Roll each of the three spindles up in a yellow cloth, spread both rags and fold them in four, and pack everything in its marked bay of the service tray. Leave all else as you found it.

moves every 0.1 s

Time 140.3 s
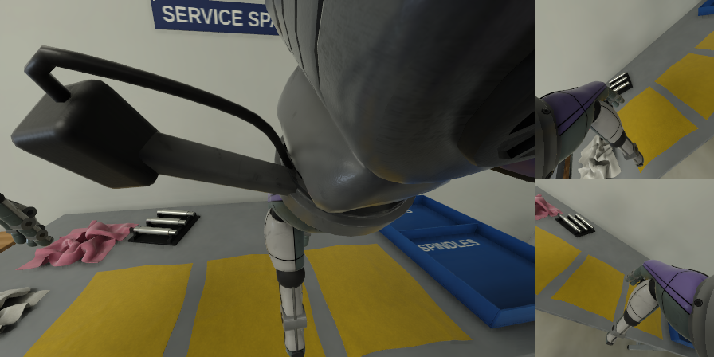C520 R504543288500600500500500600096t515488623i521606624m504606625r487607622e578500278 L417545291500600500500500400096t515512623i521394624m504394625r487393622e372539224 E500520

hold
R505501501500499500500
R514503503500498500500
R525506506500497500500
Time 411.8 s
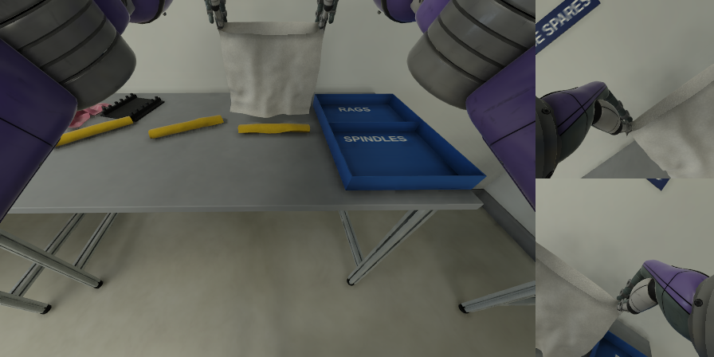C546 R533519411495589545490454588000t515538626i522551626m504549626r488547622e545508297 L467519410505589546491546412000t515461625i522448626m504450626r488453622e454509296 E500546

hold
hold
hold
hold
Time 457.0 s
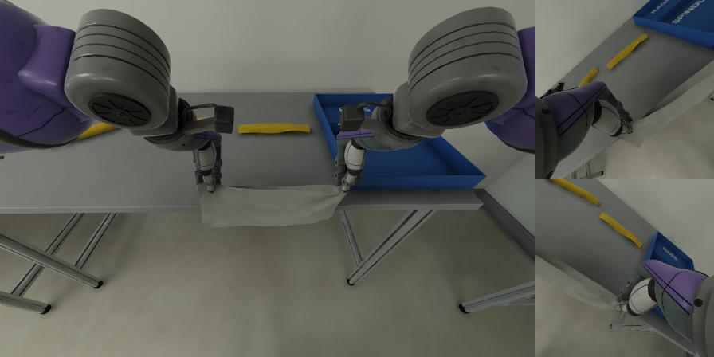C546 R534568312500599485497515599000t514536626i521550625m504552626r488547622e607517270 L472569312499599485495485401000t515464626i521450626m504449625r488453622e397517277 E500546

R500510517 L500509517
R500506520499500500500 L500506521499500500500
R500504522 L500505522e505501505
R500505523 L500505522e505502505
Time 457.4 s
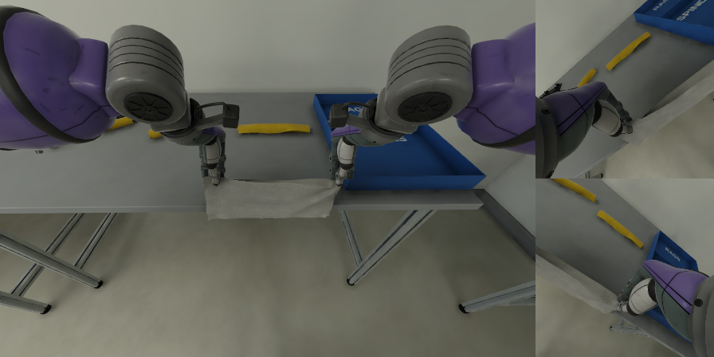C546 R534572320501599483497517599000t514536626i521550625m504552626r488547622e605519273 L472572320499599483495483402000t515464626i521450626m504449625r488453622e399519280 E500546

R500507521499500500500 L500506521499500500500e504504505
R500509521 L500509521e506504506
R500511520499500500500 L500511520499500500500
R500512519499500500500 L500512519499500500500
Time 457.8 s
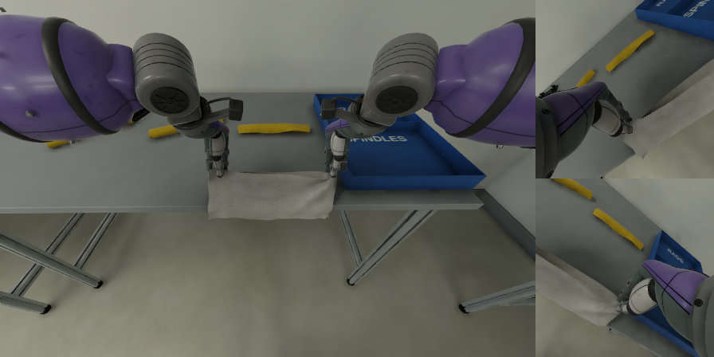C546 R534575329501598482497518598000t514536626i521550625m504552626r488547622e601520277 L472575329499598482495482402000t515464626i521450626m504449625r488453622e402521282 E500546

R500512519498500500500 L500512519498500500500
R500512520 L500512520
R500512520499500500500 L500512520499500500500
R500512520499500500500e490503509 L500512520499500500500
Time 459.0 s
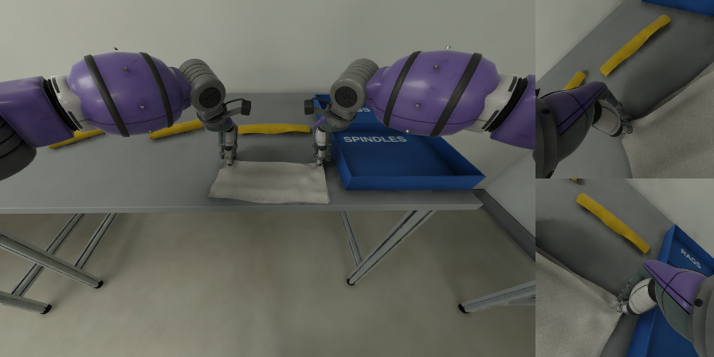C546 R534589354501596474496526596000t514536626i521550625m504552626r488547622e587528289 L472589354499597474495474404000t515464626i521450626m504449625r488453622e416529292 E500546

R500504518 L500503518e514500507
R500503513 L500503513
R500501507 L500501507
L500500502500499500500
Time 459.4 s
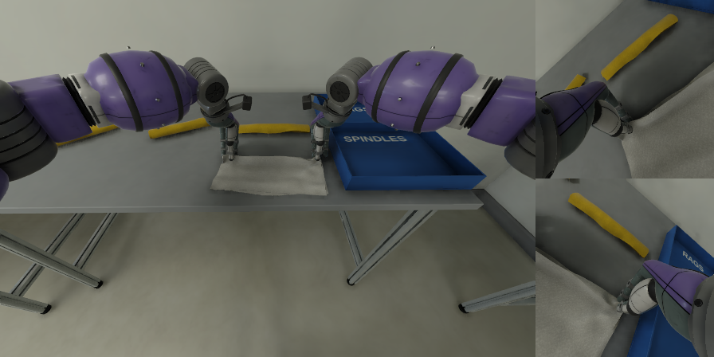C546 R534590360501596473496527596000t514536626i521550625m504552626r488547622e582529291 L472590360499596473495473404000t515464626i521450626m504449625r488453622e420530294 E500546

hold
hold
R501500502m500496498 L500500501m500502499
R501500503t501506498i501500500m500503499r499507501e498496501 L500500503t501494497i500499500m500496500r499493501
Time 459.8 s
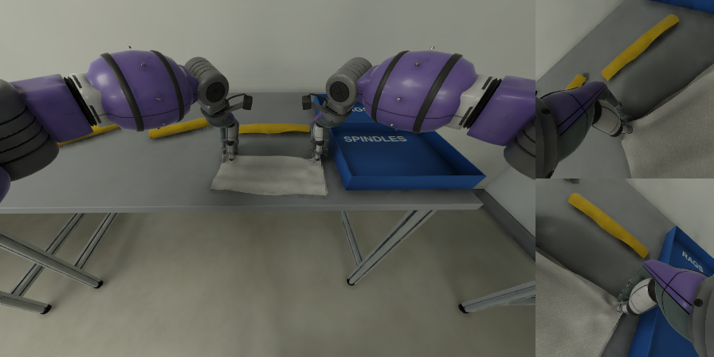C546 R534590360501596473497527596000t514536626i521550625m504552626r488547622e582529291 L472590360499596473495473404000t515464626i521450626m504449625r488453622e420530294 E500546

R500500504t501492499i501517502m500514499r499518501 L500500504t501508499i500484502m500485501r499483501
R499499504501500500500t501482499i500526500m500519499r500530501 L500500504501501500500t500518499i500475500m500481500r500473500
R500499503t500480500i499523500m500520500r500521500 L500499504t500520499i500475500m500480500r500480500
R500500503i500515498m500514500r501510499 L500499503501500500500i500483498m500487499r501490499
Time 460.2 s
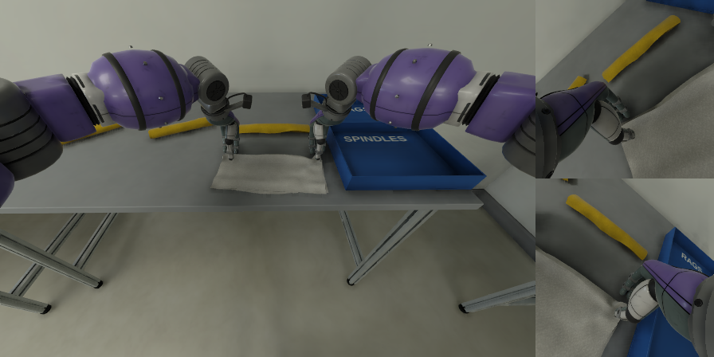C546 R534590362501597474496526596027t515525625i521568627m504567625r487570623e581528292 L472590362499597474495474404026t515475625i521434628m504433626r487432623e421530294 E500546

R500500503501500500500m500507500r501504498 L501500503t500505500i500493499m500493500r500494499
R500500504 L501500504501500500500i500498499
R500499504 L500500504
R500500503r500501500 L499499504
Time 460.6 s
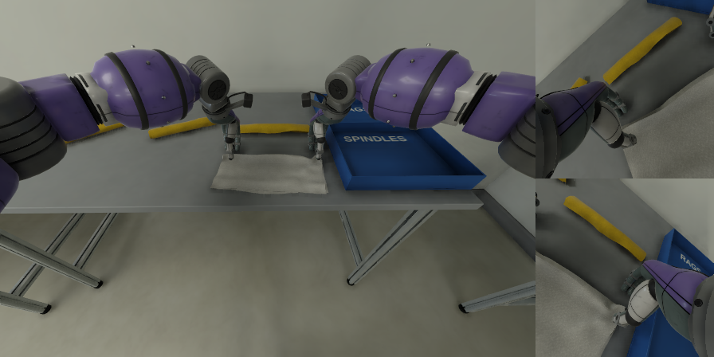C546 R534590363501597475496525597046t515516625i521578625m504577625r488577621e580528292 L472590363499597475495475403045t515484625i521423626m504423625r487423622e422530295 E500546

R500500503501500500500 L500499503501500500500
R500500504 L501500503
R500499504501500500500 L500500503
R500500503 L500500504
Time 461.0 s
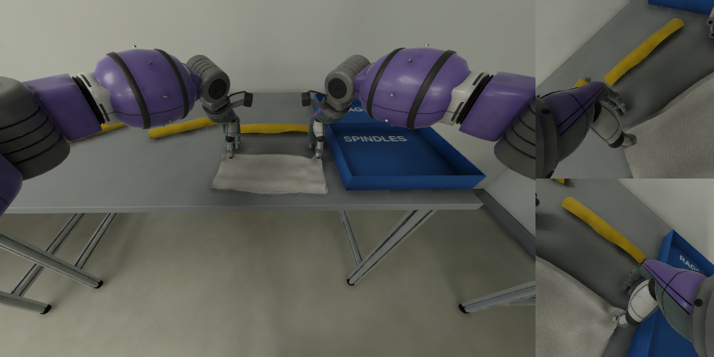C546 R534589365501597476496524597046t515516625i521578625m504577625r488578621e580529293 L472589365499597476495476403045t515484625i521423625m504423625r487422622e423530295 E500546

R500500502
L500500501501500500500
hold
hold
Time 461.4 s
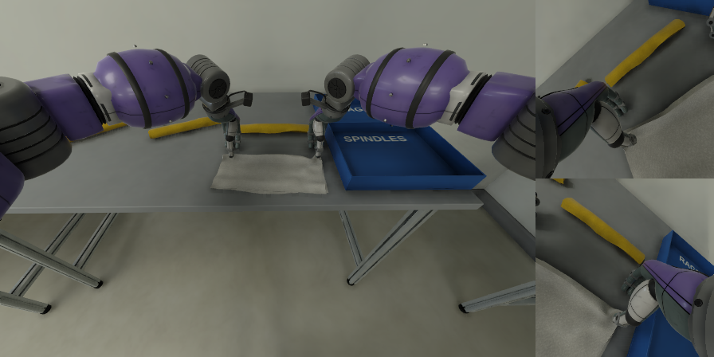C546 R534589366501597476496524597046t515516625i521578625m504577625r488578621e579529293 L472589366499597477495477403045t515484625i521423625m504423625r487422622e423530295 E500546

R500494501502500500500 L500494500502500500500
R500489501504500500500 L500489501504500500500
R500484501506499500500 L500484501506500499500
R499483501507498501500 L500483499506501499500
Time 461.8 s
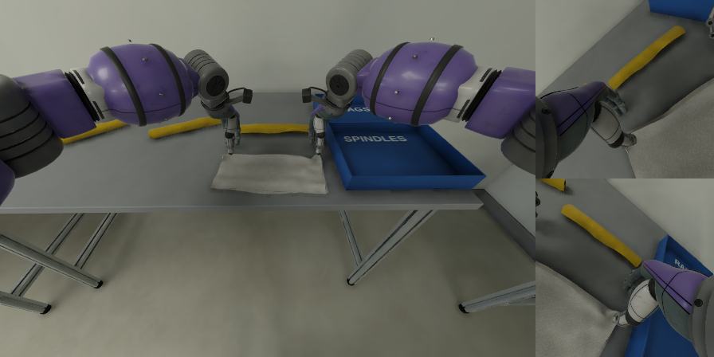C546 R534586366501598481496519598046t515516625i521578625m504577625r488578621e581527292 L472586366499598482495482402045t515484625i521423625m504423625r487422622e421529294 E500546

R498485500506496501500 L500485497506504499500
R498489498504492501500 L501489495504508499500
R498493497503491501500 L500493494503509499500e489496495
R497495497503490501500 L500495493503509499500e488497494
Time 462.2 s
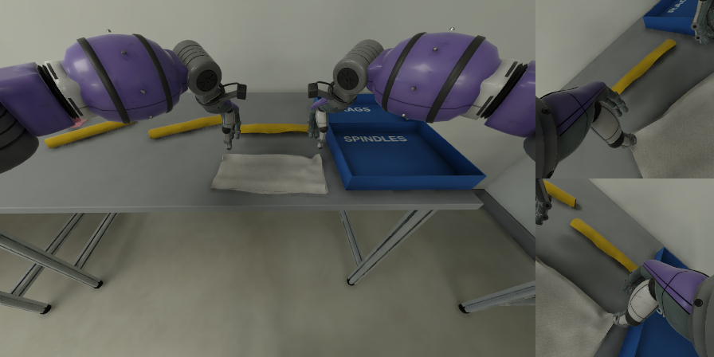C546 R533580366501599488487512598046t515516625i521578625m504577625r488578621e585526290 L472580365499599489486489402045t515484625i521423625m504423625r487422622e416526292 E500546

R497496496503490501500 L501496492503509499500e489497494
R497496496503490501500 L501496492503509499500e489498494
R497496496504491501500 L501496492503510500500e489501494
R497497496504491501500 L500497491503510500500e489502494
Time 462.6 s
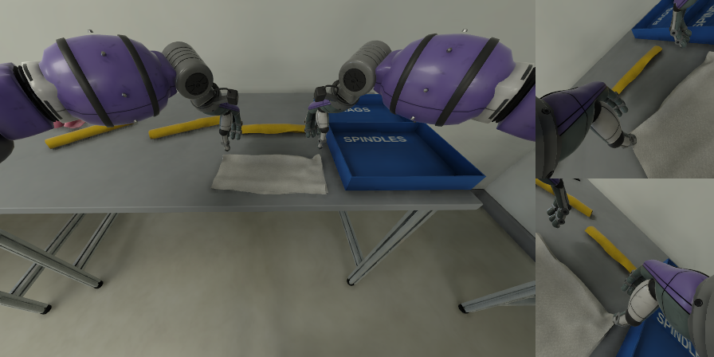C546 R532579364501600493472507596046t515516625i521578625m504577625r488578621e588526288 L473579361499600494472493404045t515484625i521423625m504423625r487422622e411526289 E500546

R497495496503490501500 L500495492503509499500
R497496496503490501500 L500496492503508499500
R498498497502492500500 L501497493502507499500
R499497498502495500500 L501497495502506499500
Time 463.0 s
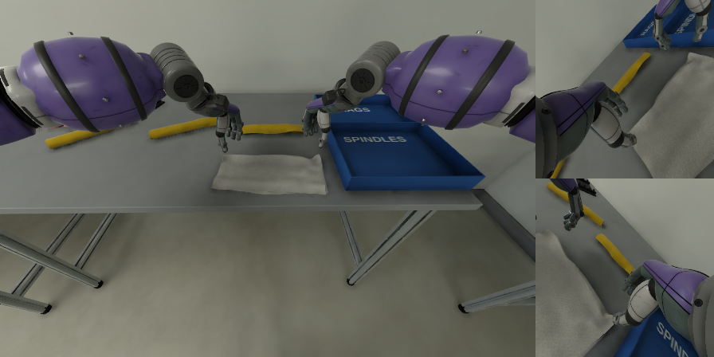C546 R531578363501600498460502591046t515516625i521578625m504577625r488578621e591527286 L473578358499600498461498408045t515484625i521423625m504423625r487422622e407527287 E500546

L500499498
hold
hold
R498500500500497500500t500498499i500502500m500503500r500503500 L501500498500502500500t500502500i500498500m500498500r500498500
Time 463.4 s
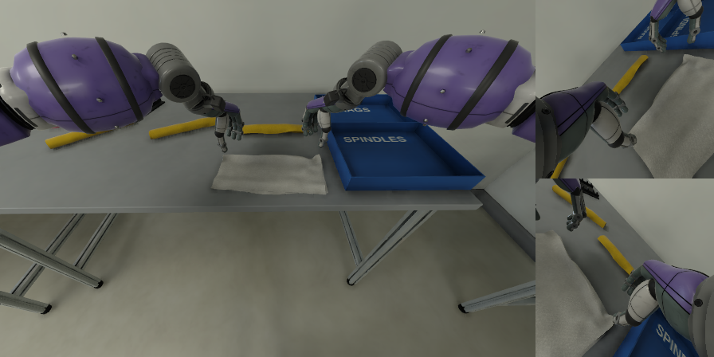C546 R531577363501600499458501591046t515516625i521578625m504577625r488578621e591527286 L473577358500600499458499409045t515484625i521423625m504423625r487422622e406527286 E500546

R497500499500494500500t500496499i500504500m500505500r500505500 L502500495500505500500t500505500i500496500m500495500r500495500
R495501498500491500500t500496500m500504500 L503501492500509500500i500496500
R494501497500489500500 L504501490500511500500
R493501497500488500500 L504501489500512500500
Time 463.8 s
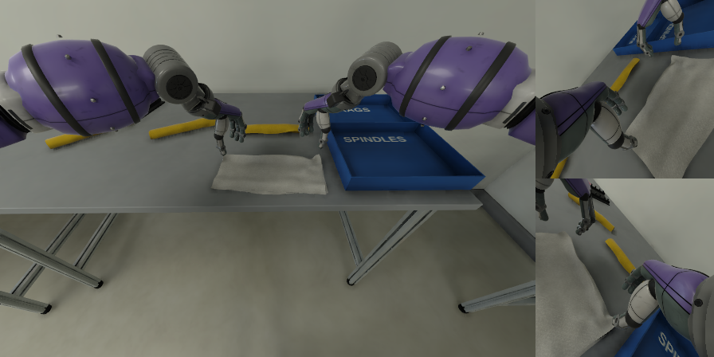C546 R529578362501600499447501585054t515512624i521581625m504582625r488582621e591528286 L474578355499600499448499415054t515488625i521419625m504418625r487418622e405528285 E500546

R493501497500488500500 L503500489500512500500
R493501498500488500500 L504501489499512500500
R493500498500488500500 L504501489499513500500
R493501497499488500500e495501504 L504501490500513500500
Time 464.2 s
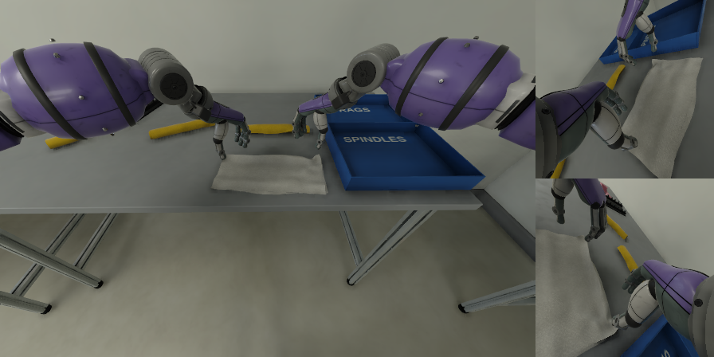C546 R526578361501600500433501574055t515512625i521581625m504582625r488582621e590530287 L476578350499600499433499426055t515488625i521418625m504418625r487418622e403529284 E500546

R494501497499488500500e496501503 L504500490500512500500e498500498
R493500497500488501500e496503503 L504501489500512500500e498499498
R493499498500487501500 L504500489500512499500
R493503497500487500500 L504502488499512500500
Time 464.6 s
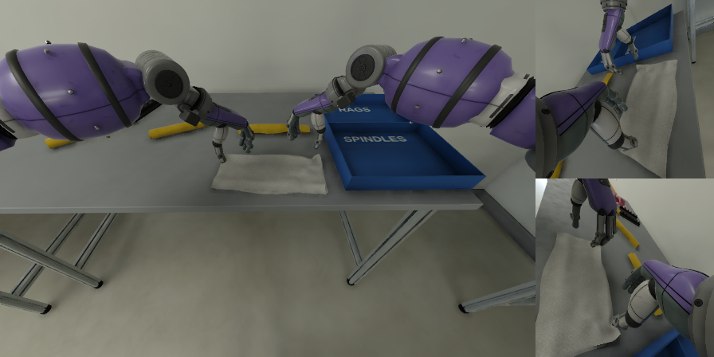C546 R523578360501600499420501561055t515512625i521581625m504582625r488582621e587530289 L477578346499600500421499439055t515488625i521418625m504418625r487418622e402529283 E500546

R493501498500488500500 L504500489499512500500
R493501497500488500500 L505501489500513500500
R493500497500488500500 L504501489500513500500
R493501497500488500500 L505501489500512500500
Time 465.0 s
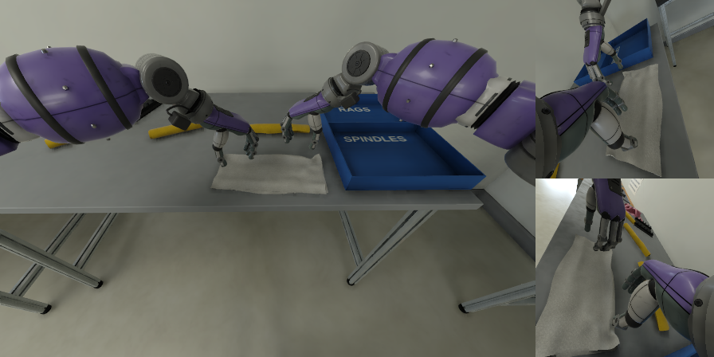C546 R520578359501600499411501545055t515512625i521581625m504582625r488582621e585532290 L479578341499600500411499455055t515488625i521418625m504418625r487418622e402531283 E500546

R492501497500488500500 L506501490500512500500
R488503497500488500500 L511502491500512500500
R483504498500488500500 L515504491499512500500
R479505497500487500500 L519505492499512499500
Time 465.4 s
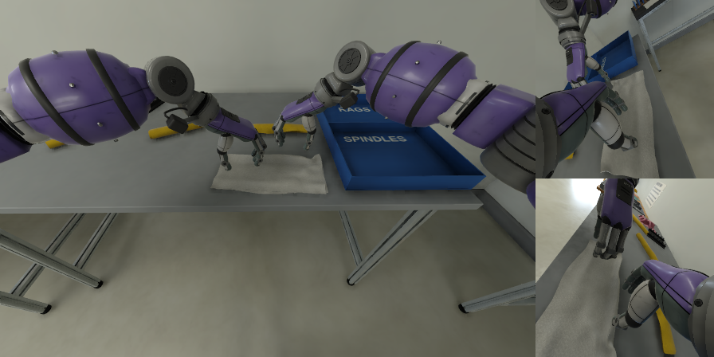C546 R515579358501600500404501529055t515512625i521581625m504582625r488582621e579534293 L484579337499600500404499471055t515488625i521418625m504418625r487418622e404533285 E500546

R478505497500488500500 L521506493500512499500e513502509
R478506497500488501500e479501509 L522506493500512500500
R478506497500488500500 L523505492500513500500
R479507498500488500500 L522507492500513499500
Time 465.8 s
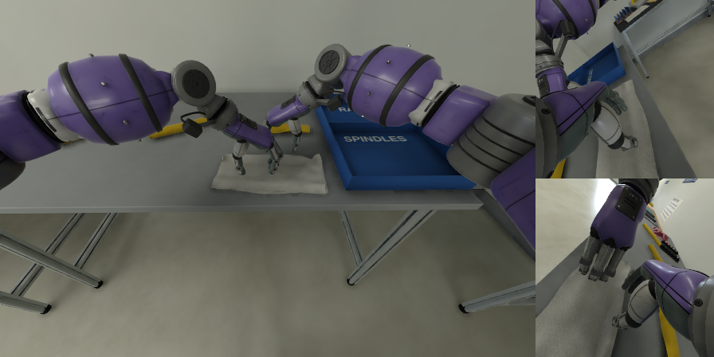C546 R505581356500600500401500511055t515512625i521581625m504582625r488582621e570535296 L493581333499600500401499489055t515488625i521418625m504418625r487418622e411534289 E500546

R481509498500489500500 L518509494500511499500
R487511499500493501500 L512511496500507500500
R493511499 L506511498
R498507500 L502507499
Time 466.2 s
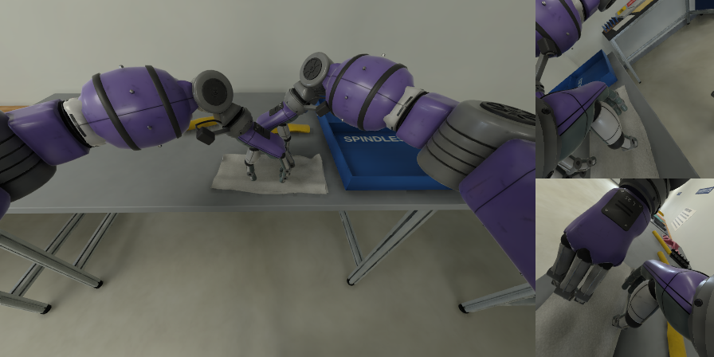C546 R500586356500600500400500500055t515512625i521581625m504582625r488583621e564538298 L498586332500600500400500500055t515488625i521418625m504418625r487418622e415537291 E500546

L500503500
R500500500
hold
R501501500
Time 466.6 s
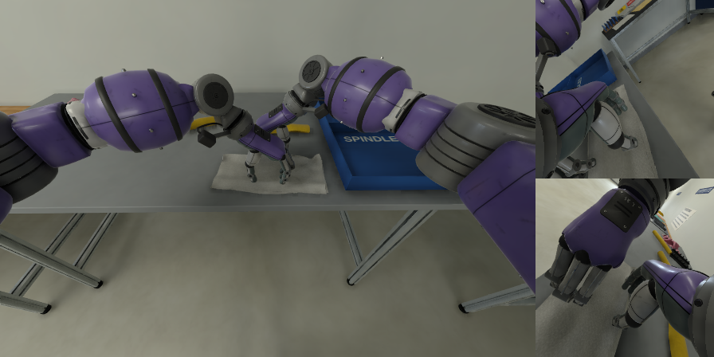C546 R500586356500600500400500500055t515512625i521581625m504582625r488583621e564538298 L499586332500600500400500500055t515488625i521418625m504418625r487418622e415538291 E500546

R500504500 L500504501
R500508501 L501508502
R500510501 L501510502
R501510502 L501510502
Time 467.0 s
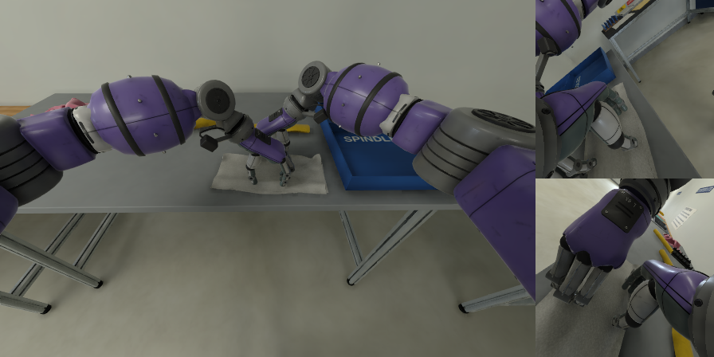C546 R500589356500600500400500500055t515512625i521581625m504582625r488583621e563540298 L499589332500600500400500500055t515488625i521418625m504418625r487418622e416539291 E500546

R501510501 L501510502
R500510501 L501510501
R500507501 L500507501
hold
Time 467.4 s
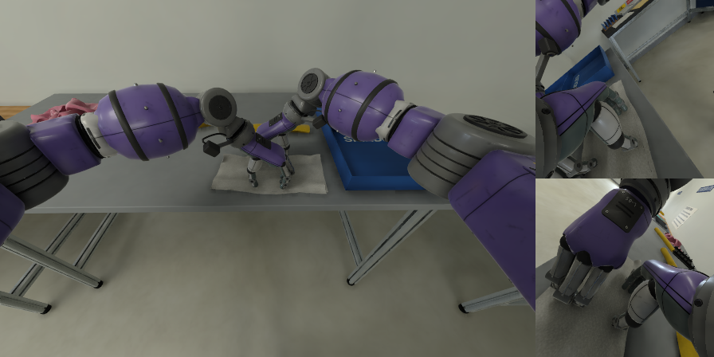C546 R500592356500600500400500500055t515511625i521581625m504582625r488583621e563542298 L499592333500600500400500500055t515489625i521419625m504418625r487418622e417541292 E500546

hold
Rt500504500i500497500m500497500r500497500 L500502500500500500500t500496500i500503500m500503500r500503500
R501502500500500501500t500506500i500495500m500495500r500495500 Lt500494500i500505500m500505500r500505500
hold
Rt500505500i500495500m500495500r500495500 L499503501t500495500i500505500m500505500r500505500
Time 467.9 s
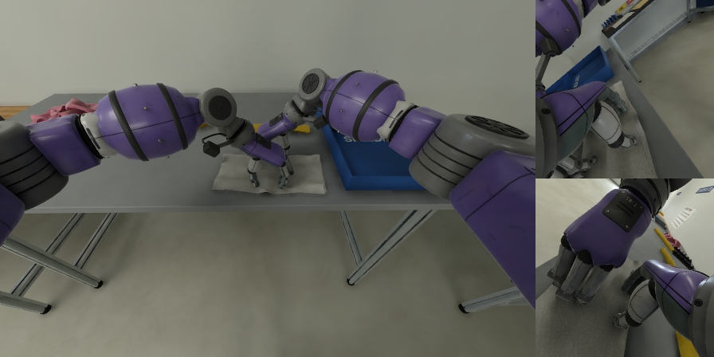C546 R500592356499600500400499500048t515514625i521577625m504578625r488578621e563542298 L499592333500600500400500500048t514485625i521422625m504422625r487422622e416541291 E500546

Rt500505500i500496500m500495500r500495500 Lt501495500i500505500m500505500r500505500
Ri500496500m500495500r500495500 Li500505500m500505500r500505500
Rt500505500i500496500m500495500r500495500 Lt500495500i500505500m500505500r500505500
Rt500505500i500496500m500495500r500496500 L500503500t500495500i500505500m500505500r500505500
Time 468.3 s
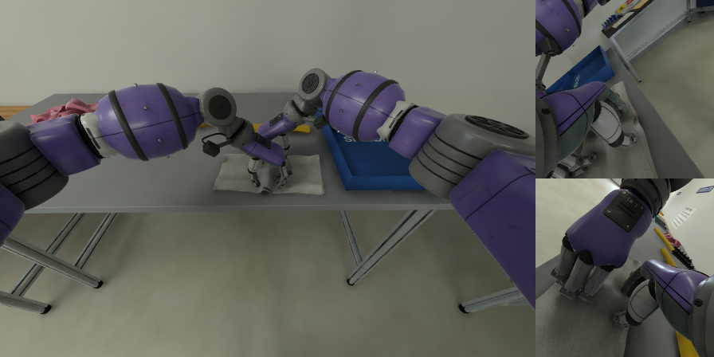C546 R500592356499600500400499500039t514517625i521572625m504571625r488572621e563542298 L499592333500600500400500500038t515482625i521428625m504429625r487428622e416541291 E500546

Rt501505500i500496500m500495500r500496500 Lt500495500i500505500m500505500r500505500
Rt501506499i500496500m500495500r500496500 Lt500494500i500505500m500505500r500506500
Rt501506499i500496500m500495500r500496500 Lt500494500i500505500m500505500r500506500
Rt500506500i500496500m500495500r500496500 Lt501494500i500505500m500505500r500506500
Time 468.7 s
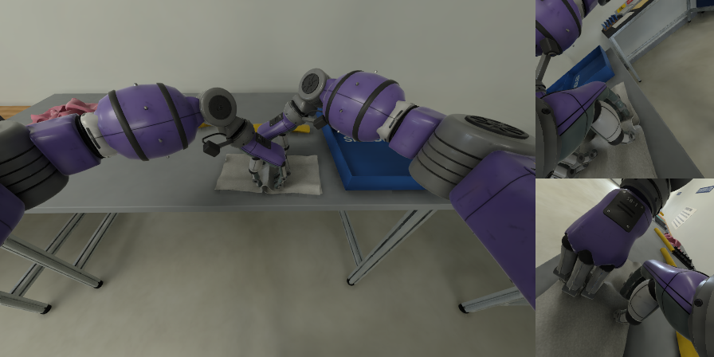C546 R500592356499600500400499500028t515522624i521567625m504565625r488567621e563542298 L499592333500600500400500500027t514477625i521434625m504435625r487436622e416541292 E500546

Ri500496500m500495500r500496500 Lt501493499i500505500m500505500r500506500
Rt500504500i500496500m500495500r500496500 Lt501493499i500505500m500505500r500506500
Rt500506500i500496500m500495500r500496500 Lt500494500i500505500m500505500r500506500
Rt500506500i500496500m500495500r500496500 Lt500495500i500505500m500505500r500506500
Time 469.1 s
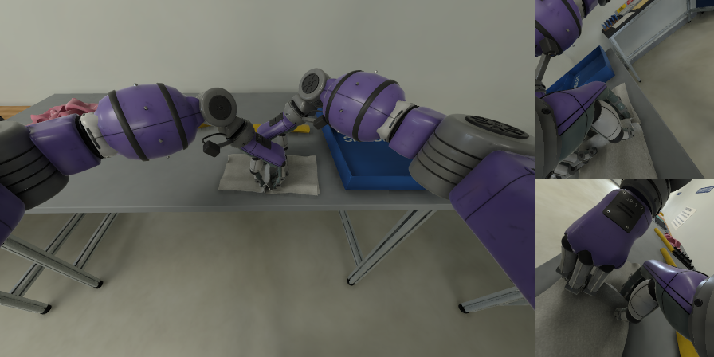C546 R500592356499600500400499500019t515526625i521562625m504559625r488562621e563542298 L499592333500600500400500500016t515471625i521439626m504441625r487443622e416541292 E500546

Rt500506500i500496500m500495500r500496500 Lt500495500i500505500m500505500r500506500
Rt500506500i500496500m500495500r500496500 L499503500t500493500i500506500m500505500r500506500
Rt500507500i500496500m500495500r500496500 Lt500493500i500507500m500506500r500506500
Rt500507500i500496500m500494500r500496500 Lt501492499i500508499m500506499r501506499
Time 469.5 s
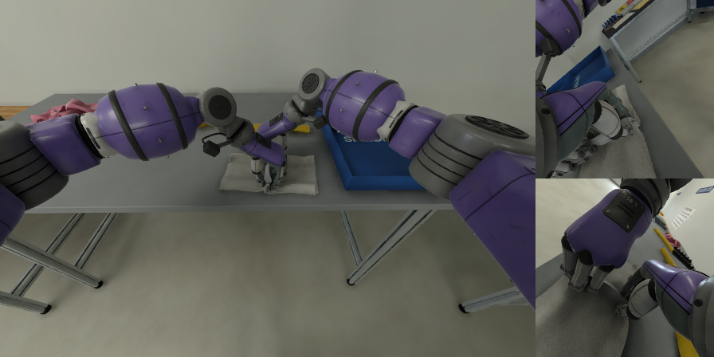C546 R500592356499600500400499500009t515531625i521557625m504554626r488557621e563542298 L499592333501600500400501500007t514467625i521443627m504447626r487450622e416541292 E500546

Rt500508499i500495500m500494499r500495500 Lt501491499i500509499m500506500
Rt500508499i500495500m500493499r500495500 Li500508498m500506499
Rt500508499i500495500m500495499r500495500 Lt501495499m500503500r500501500
Rt500503499i500494499r500495500 Lt502489497i499506498m501503498
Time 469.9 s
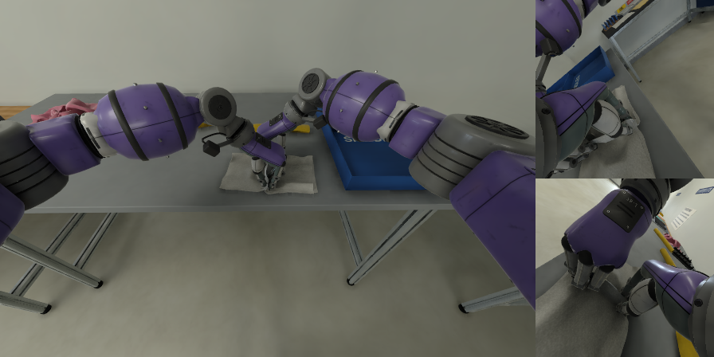C546 R500592356499600500400499500001t515534626i522553626m504549626r488551622e563542298 L499592333500600500400500500001t514466626i522448626m503450626r488453622e416541292 E500546

Ri500494499m500498499r500495500 Lt502485495i499508497m501504497
Rt500508498i499496499m500497499 Lt502485496
R501503501t500514497i499495498m501496498
Rt500515496
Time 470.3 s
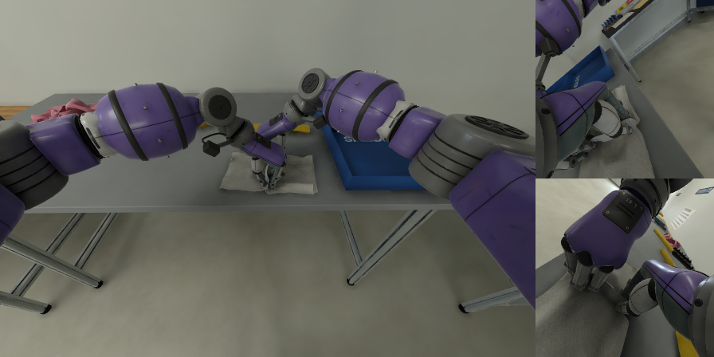C546 R500592356498600500400498500000t515535625i521551626m504549626r488547622e563542298 L499592333500600500400500500001t513465625i522449626m504450626r488453622e416541292 E500546

Ri499494498m501495498
R502504501500500500500t500513496
hold
hold
hold
